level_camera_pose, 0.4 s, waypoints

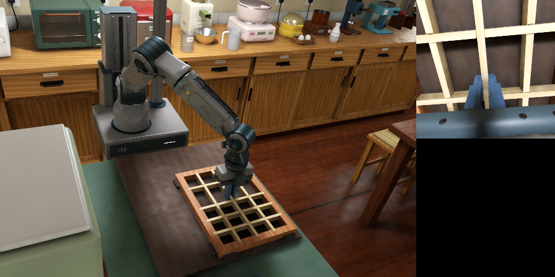R 162 793 845, 0 100 -1, 91 0 43, 8. Base. Camera 1627, 7 56 82, 99 -12 0
R540698461500600499591500543008 B500500500

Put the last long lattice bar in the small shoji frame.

R540698461501600501591499542024
